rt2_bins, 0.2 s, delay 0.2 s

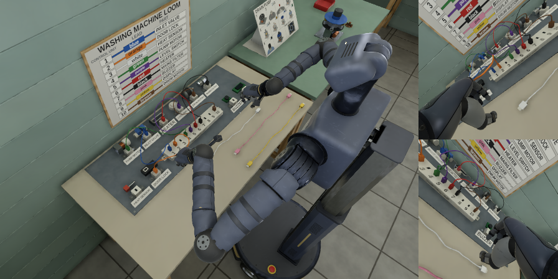R 454 -178 153, 2 -13 -99, 100 3 2, 16, tips 15 25 124, 15 68 125, 7 43 74, -10 40 66, -21 39 60. L 444 270 152, -7 -2 -100, -100 5 7, 16, tips 15 -25 124, 15 -68 126, 7 -43 74, -10 -40 66, -22 -40 59. Base. Camera 11 712 1194, 35 -46 -81, -77 -63 3

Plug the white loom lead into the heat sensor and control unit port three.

0 127 110 120 103 127 128 213 128 128 128 128 128 128 128 128 128 128 128 128 128 128 128 126 117 120 157 128 134 214 128 128 128 128 128 128 128 128 128 128 128 128 128 128 128 128 128 128
